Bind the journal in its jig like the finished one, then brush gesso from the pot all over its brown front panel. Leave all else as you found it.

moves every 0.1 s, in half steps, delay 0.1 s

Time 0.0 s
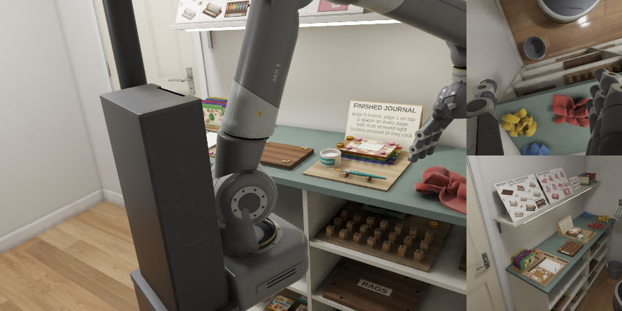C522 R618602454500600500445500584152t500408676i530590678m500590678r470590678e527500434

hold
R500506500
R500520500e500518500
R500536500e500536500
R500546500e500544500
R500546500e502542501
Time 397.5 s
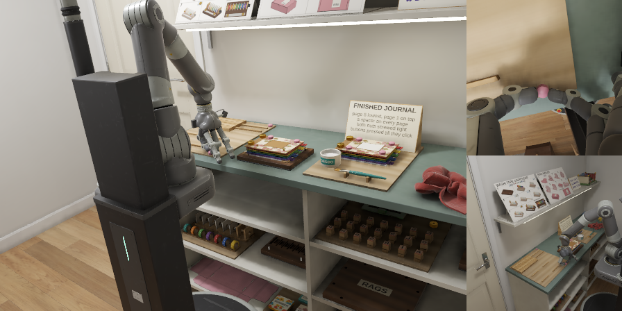C522 R466653637501600498556498417013t500478658i530609668m500515660r470611668e436516572

R500492500i500494504r500499501
R500482500i500494504r500498501
R500474500i500496502m500494497r500499500
R503468499r500502498
R511450493
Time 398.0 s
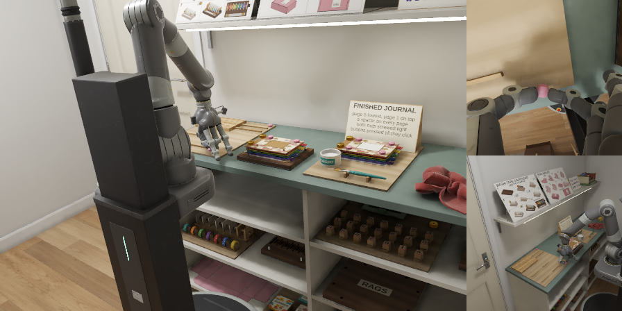C522 R466648637501600499556498417013t500479658i530600674m500515660r470602674e437515569

R522434486
R529440483
R534456480499502502500
R547468474
R562476462
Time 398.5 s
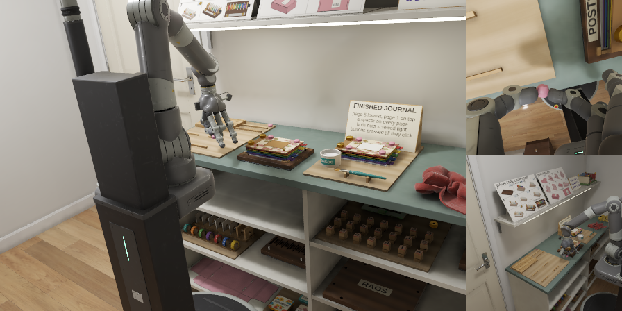C522 R474634632500600499556499417013t500479658i530600674m500515660r470604673e444511556

R578484453500502500500
R588490448
R598494443500502500500
R603498441
R604500439499504497500
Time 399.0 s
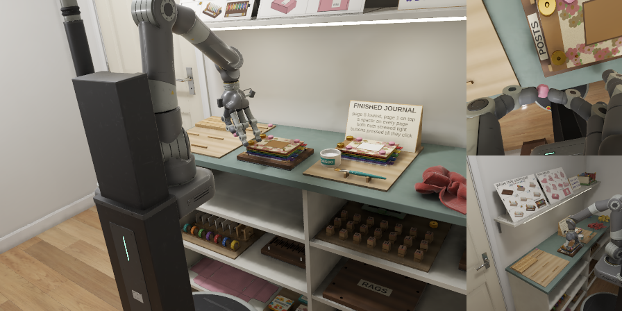C522 R498630618500600500555500416013t500479658i530600674m500515660r470604672e449510549

R602502438
R602502438500502500500
R601504442500502500500e506510563
R590510449
R571514459499502497500
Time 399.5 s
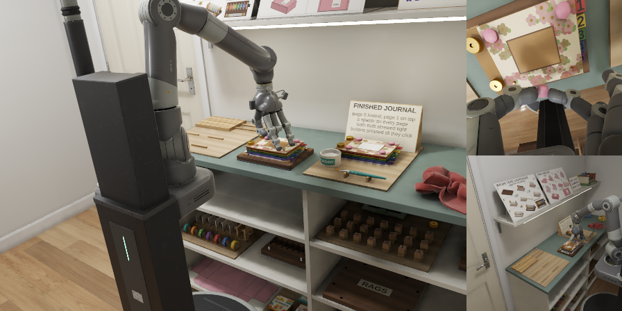C522 R526631602499600500552500415013t500479658i530600674m500515660r470604672e451512559

R553518470
R534518480
R518512489
R508506494
hold
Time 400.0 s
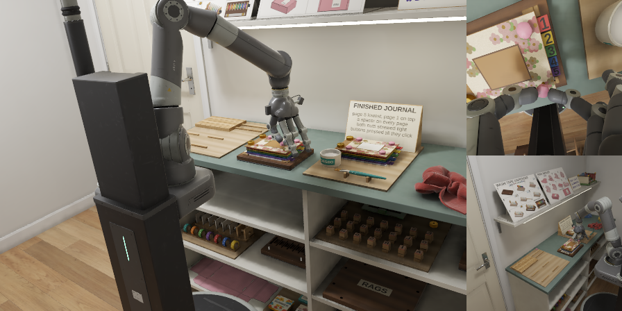C522 R537635595500600500552500415013t500479658i530600674m500515660r470604672e456515570

hold
hold
hold
R499510502
R501520503
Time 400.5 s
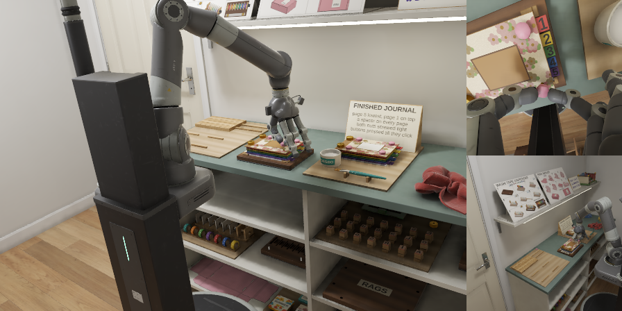C522 R537636595500600500552499414013t500479658i530600674m500515660r470604672e456515570

R501518503
R500512500
R499510497
R500510500
R502506501
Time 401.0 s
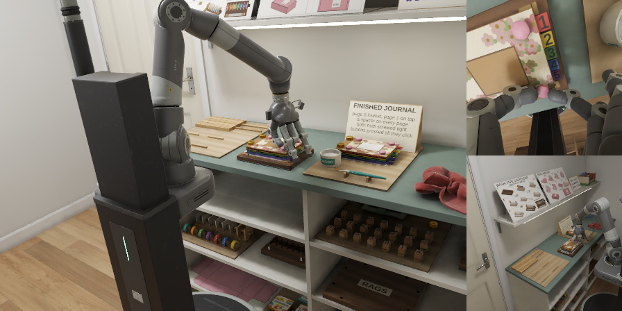C522 R537640595500600499552499414013t500479658i530600674m500515660r470604672e457517574

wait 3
Rt500502500m500497499r500503498
R500500500t500499500m500499500r500501500
R500498500t500498500m500502500
R500496500t500497500m500503500
R500490500t500494500i500504498m500508500r500504497
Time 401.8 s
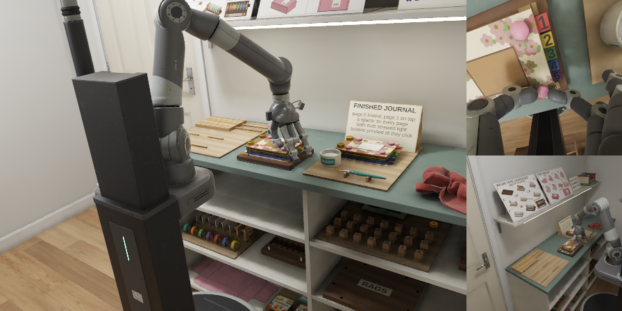C522 R537640595500600500552499414014t500478658i530600674m500515660r470604673e457517574

R501484496i500514492m500509500r500512492
R512486479i500516490r500513491
R521492465i500516489m500504500r500511492
R515500474i500512491r500509492
R505508493i500508493r500505495
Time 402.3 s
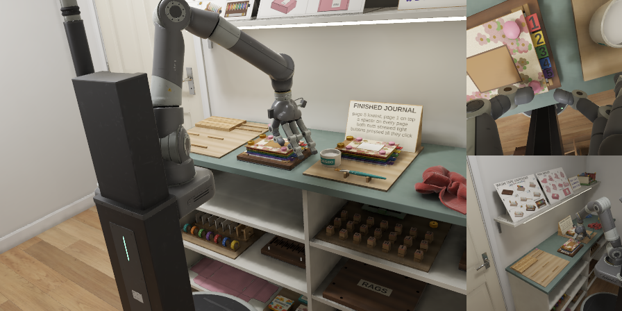C522 R539637591500600500552499414029t500472658i530616664m500525660r470617664e458516571

R500512500r500505496
R500512500i500502498r500503497
R500512500i500503497
R500516500i500503497r500505496
R500520500i500505496r500509492
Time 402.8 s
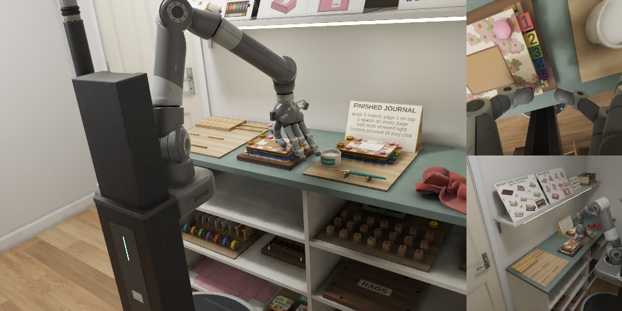C522 R540639590500600500552500414029t500473656i530621661m500525660r470618663e459517573

R501520498i500503497r500508493
Rt500497505r500504496
R498516499t500496506i500505496r500501499
Rt500495507i500505496
Rt500494508
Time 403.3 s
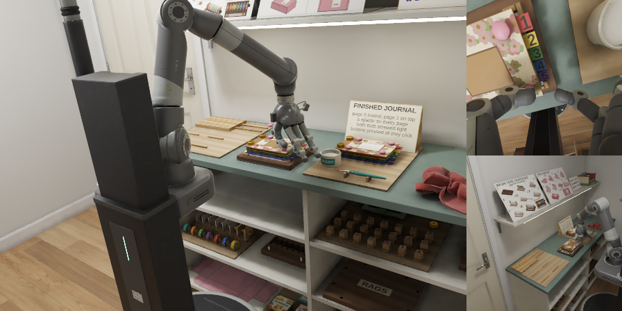C522 R540640590500600501552501414027t500475654i530620662m500525660r470625657e460517573

Rt500493508i500503497
R498512499t500491508m500501500
R498494499t500490508
R497474501t500490508
R498466506t500492505
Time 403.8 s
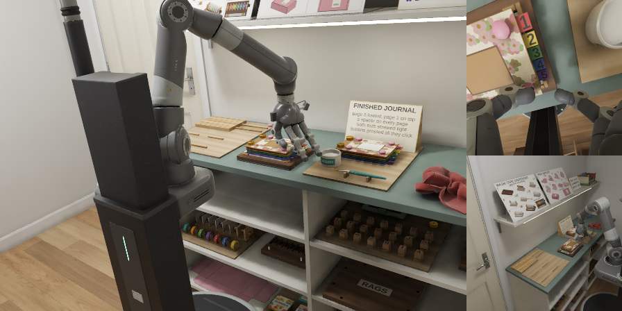C522 R540639590500600501552501414030t500473659i530625657m500526660r470625657e459517572

R499470510498502499500t500500499
R496484535501504498500t500504496
R495496564499506496500t500505496
R493500593500508494500t500503497
R490502613501510490500t500502498
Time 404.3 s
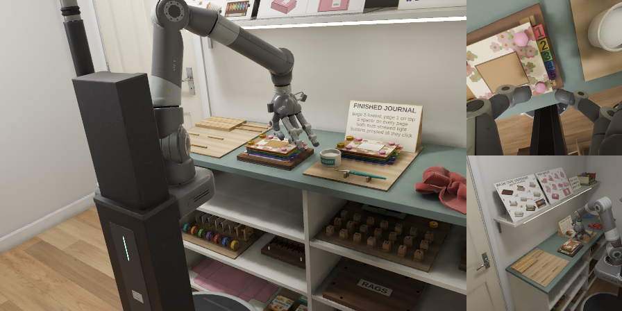C522 R539633598502600500549499413034t500469660i530625657m500526660r470625657e456516572

R490500621503510491500e475524559
R487500623503510491500
R490500621503510491500
R490500621504510489500
R490500621504510489500
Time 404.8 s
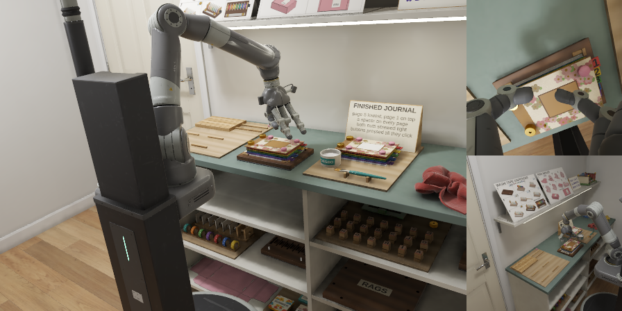C522 R537633631511599501540496408032t500471658i530625657m500526660r470625657e450523588

R489500623505510491500
R490500621505510491500
R490502621506510489500
R487502623506510489500
R490500621505510491500
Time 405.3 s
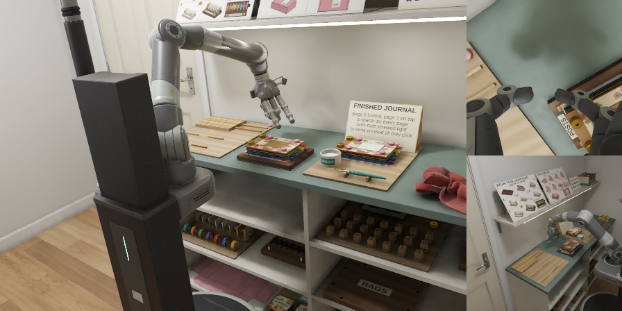C522 R533633665520598502530496405032t500471658i530625657m500526660r470625657e445536606

R492502620505510491500
R492506614506510489500
R491512599505508491500
R494516578506506494500
R501524551506504496500
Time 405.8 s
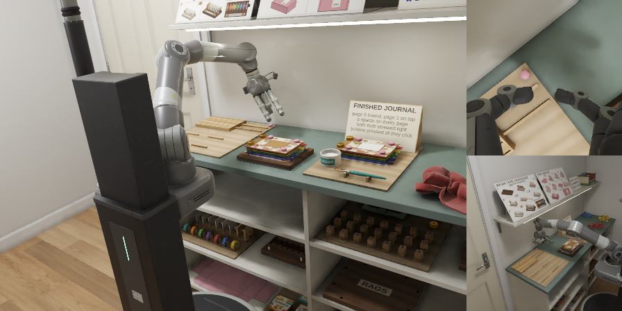C522 R530635697528596502520496402032t500471658i530625657m500526660r470625657e445555622

R503530528
R502532513503500499500
R501532503
R501524498
R501512498
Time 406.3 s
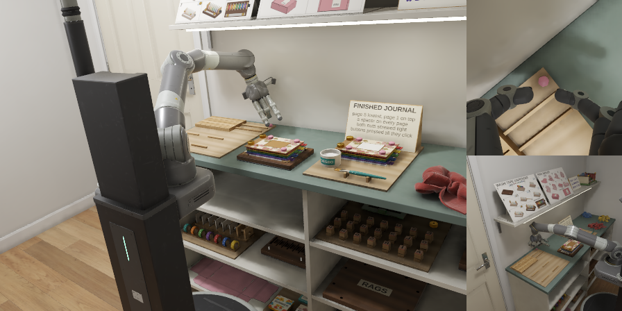C522 R530643706530595504518498402032t500471658i530625657m500526660r470625657e447563627

R501504498
hold
hold
R508520501
R513540500
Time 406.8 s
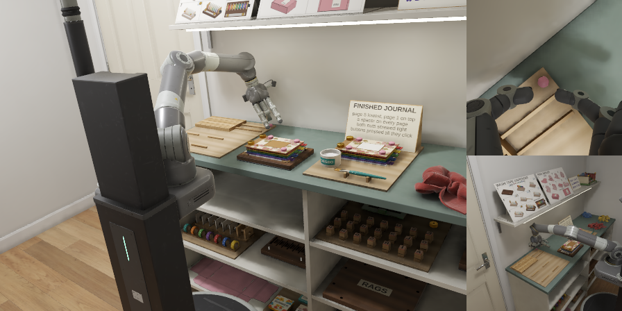C522 R530645705530595504518498402032t500471658i530625657m500526660r470625657e447563627

R513540500
R508526501
R504512501
R502504501
hold
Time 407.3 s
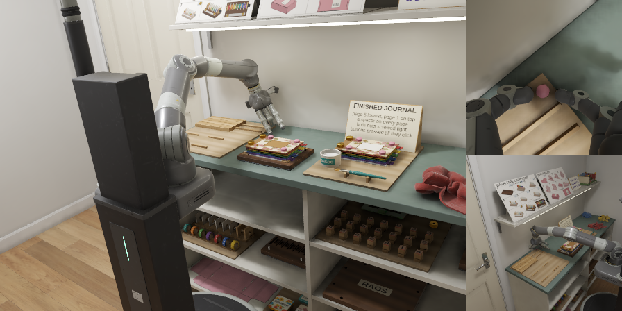C522 R532653706531595504518498402032t500471658i530625657m500526660r470625657e449567629

hold
Rt500503500m500496500
Rt500504500m500495500
Rt500504500m500495500
Rt500504500m500495500
Rt500503500m500495500
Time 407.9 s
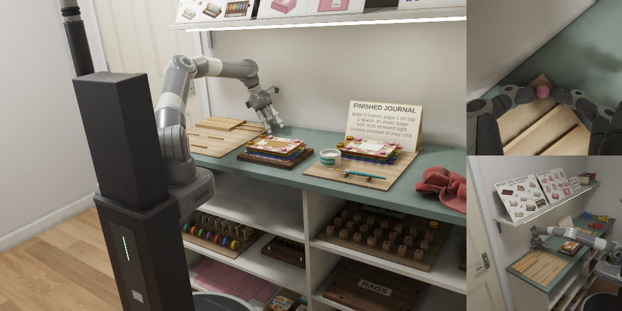C522 R532653706531595504518498402024t500474658i530625657m500522660r470625657e449567629

Rt500503500m500495500
Rt500504500m500495500
Rt500504500m500495500
Rt500504500m500495500
Rt500501498i500499501m500497498r500498501
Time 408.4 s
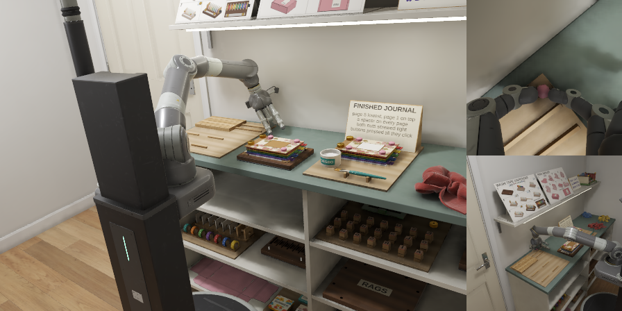C522 R532653706531595504518499402014t500478659i530625657m500516661r470625657e449567629

Rt500502497i500493506m500495496r500495505
Rr500493506
Rt500504498i500492506m500494497r500492506
Rt500504499i500492506m500495499r500492506
Rt500503499i500492506m500496499r500492506
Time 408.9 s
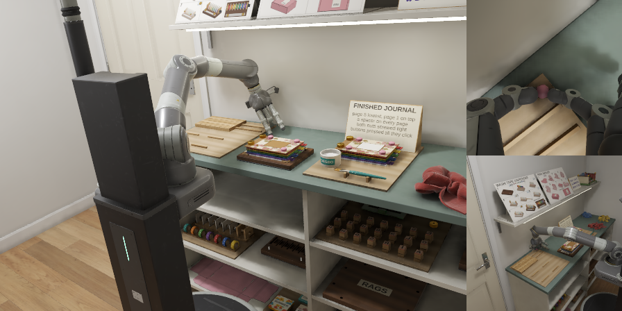C522 R532653706531595504518499402014t500478658i530617663m500515660r470616664e449567629

Ri500492505r500493505
Ri500496503r500496503
R500500500i500499501r500498501
R500492500r500498501
R500482500i500498501m500495498r500497502
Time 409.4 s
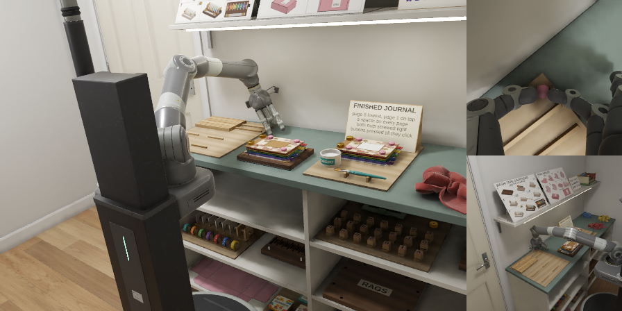C522 R532653706530595504518498402013t500478658i530610669m500515660r470611667e449567629

R501472498i500499500m500496498r500496502
R500464494500502500500r500498501
R495454479500506500500r500501500
R491446459500508500500i500502499r500502499
R485440433500514500500r500501499
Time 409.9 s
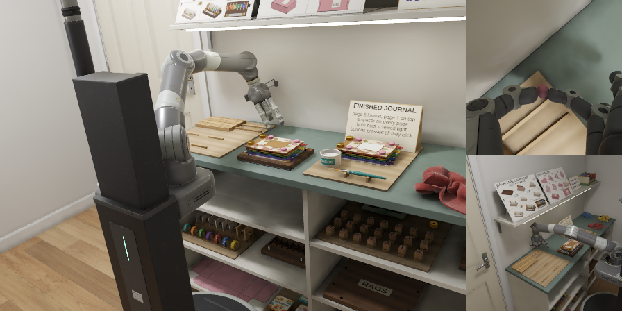C522 R532643702531595503515499401013t500478658i530608669m500515660r470609669e447563627

R481440415499518502500
R479446408499518502500
R481456409499518502500
R481466409497520501500i500498501m500495498r500499501
R480474404498520499500t500504499i500496502r500497502
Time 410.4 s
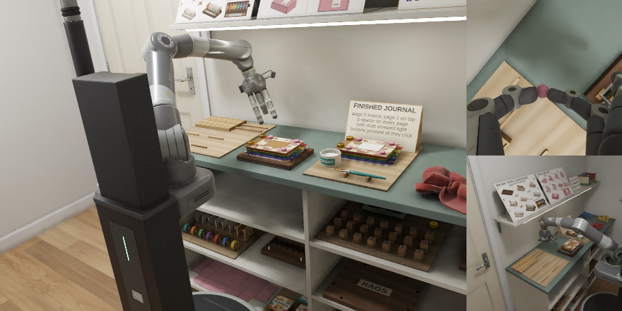C522 R527629679530595500499500400013t500478658i530610668m500515660r470609668e436545614

R478484397498520499500i500495503m500494497r500495503e452460454
R477492390497520501500i500494503r500494503
R474502385497520501500i500495503r500495503
R474510379498522499500i500496502r500496502
R474518379498524499500
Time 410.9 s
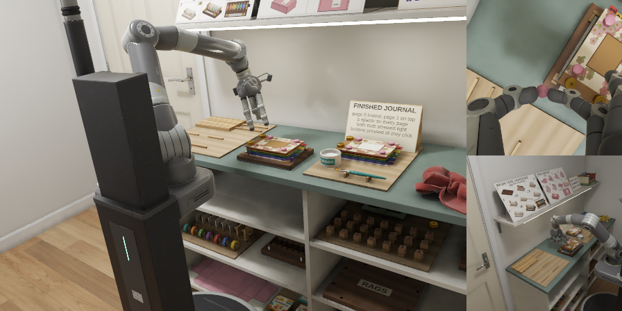C522 R520626649530595495481500402013t500479659i530603672m500515661r470603672e424532599

R473526383496522499500
R476530392496520499500
R478532404499518497500
R484526429498514499500
R490516454498510499500
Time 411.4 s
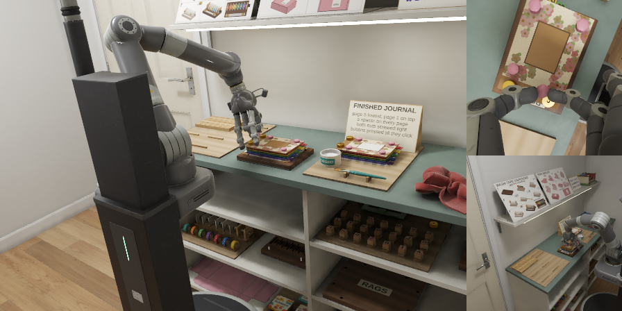C522 R514634619529595489463501407013t500479659i530601673m500515661r470601673e414527587

R496508475498506499500
R498504487t500503498i500501500m500495497r500501500
R500502494498502499500i500504498m500496498r500505498
Ri500506497r500506497
Ri500506496r500506497
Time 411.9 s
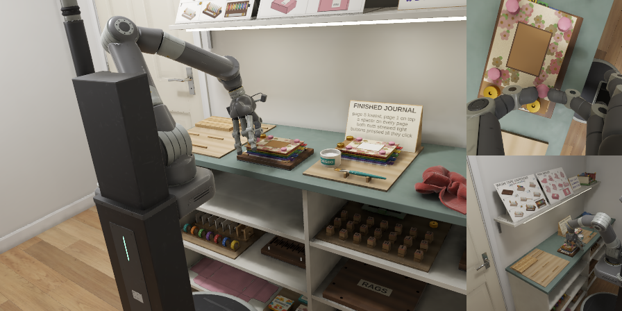C522 R513635614529595487459500409013t500479659i530603672m500515661r470604672e411527586

Rt500502499i500505497r500504497
R500502500
R500510500499500502500
R498518499e514498503
R500518500e510498501
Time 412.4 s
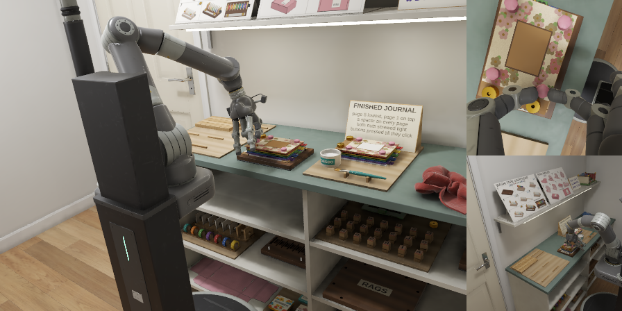C522 R513637614529595487459500409013t500479659i530610668m500515661r470609669e412528587

R501512498e505500504
R500510500e502500505
R500510500i500501500r500501499e503502503
Re501502503
hold
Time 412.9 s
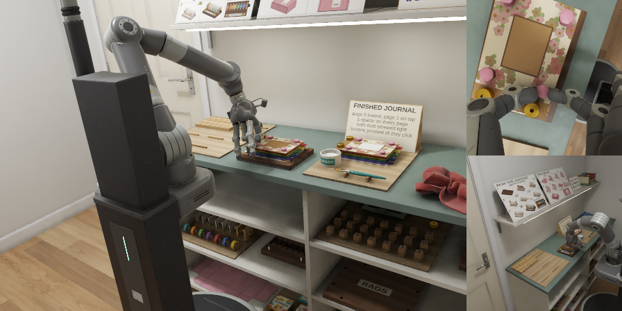C522 R513640614529595487459500409013t500478658i530611668m500515660r470609668e413528588

Ri500501499r500501500
hold
Rm500497499
Rt500501500m500499500r500499500
R500498500t500499500i500499501m500501500
Rt500497500m500502500
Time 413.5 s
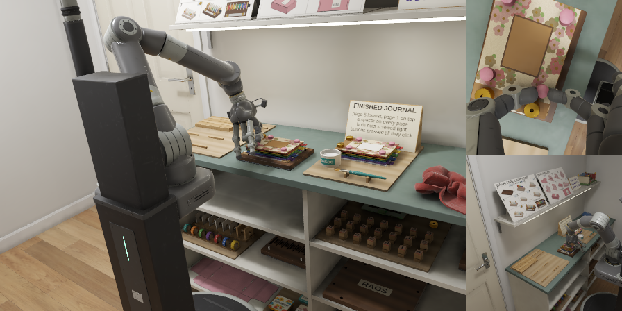C522 R513640614529595487459500409013t500478659i530612667m500515660r470610668e413528588

R500496500501500503500t500496500m500504500
R502490501506500513500t500493500i500506495m500510500r500507495
R502484494512500525500t500495500i500510492r500511493
R498486476515500535500t500497499i500511491r500511492
R490494461516500539500i500508494r500508494
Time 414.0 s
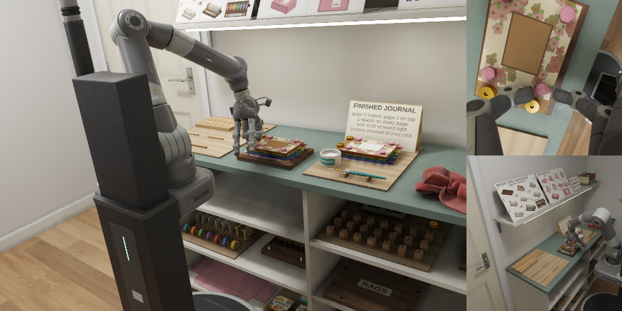C522 R512638613516599493459500409029t500472658i530618663m500524660r470618662e421523584

R491502471512500525500i500505496
R497508490r500503498
R497512501499500502500
R499514502
R503512499t500501500
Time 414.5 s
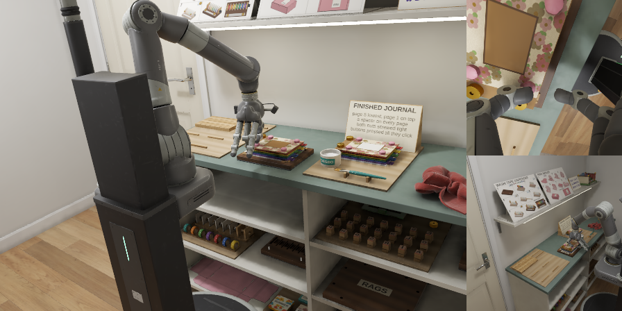C522 R511639609500600500459500409030t500472657i530624657m500525660r470624658e434517575

R499516497t500500502r500501499
R499518497
R497520497r500502498
Rt500498505
hold
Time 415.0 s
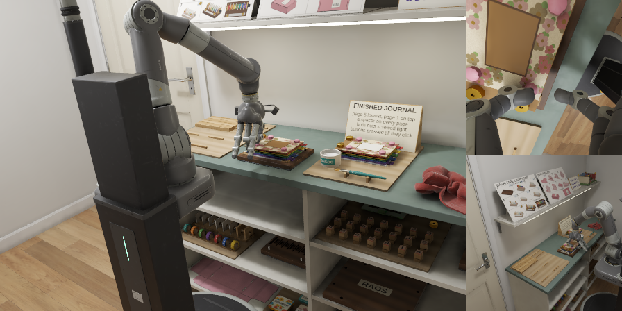C522 R511641610501600501459501409028t500474654i530624657m500525660r470623659e435517576

Rt500497507
hold
R498512493t500496508
R498492493
R498468495t500495508
